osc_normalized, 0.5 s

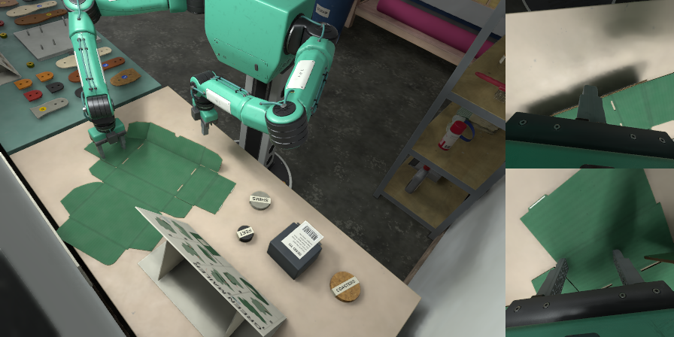R 584 -239 15, 0 -1 -100, -97 26 0, 70. L 360 14 104, 0 1 -100, 45 89 1, 0. Base. Camera 1065 580 987, -58 -29 -76, -55 83 11

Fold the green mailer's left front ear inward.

[0.000, 0.000, 0.000, 0.000, 0.000, 0.000, -0.27, -0.120, 0.033, -0.273, 0.000, -0.005, 0.069, 1.00, 0.000, 0.000, 0.000]
